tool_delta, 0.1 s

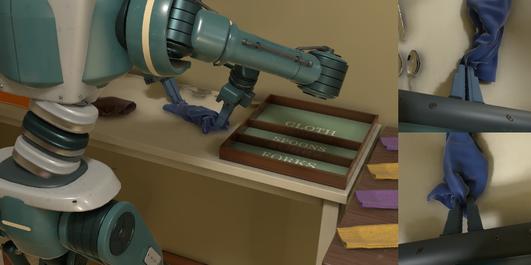R 67 697 1396, -33 93 16, 49 3 87, 9. L -56 700 1531, 41 88 -22, -69 14 -71, 2. Base. Camera 719, 0 46 89, 100 -1 0

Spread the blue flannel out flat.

R500500500500500500497 L500500501500500500501 B500500500
